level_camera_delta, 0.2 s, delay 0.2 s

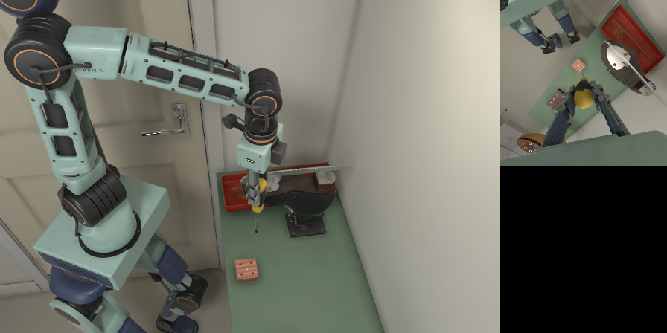R 18 750 565, -1 100 -1, 43 1 90, 32. Base. Camera 1891, 0 76 65, 100 0 0

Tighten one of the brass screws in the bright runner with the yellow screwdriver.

R517425549501450501469 B500500500
